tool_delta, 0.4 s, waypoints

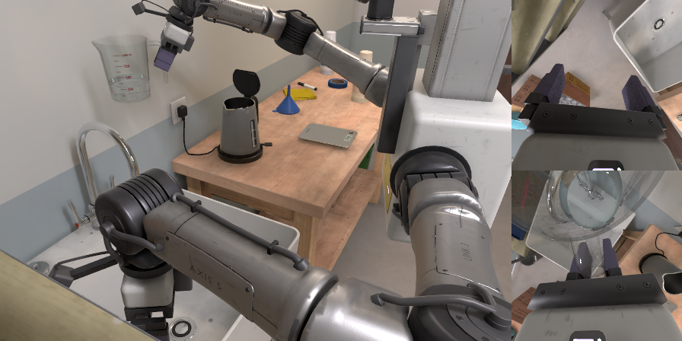R -240 270 997, -47 87 -10, -22 0 98, 22. L -128 423 341, -3 100 3, -11 -3 99, 94. Base. Camera 1603, 0 51 86, 100 0 0

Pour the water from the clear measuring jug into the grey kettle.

R500501497499501501478 L500500500 B500500500
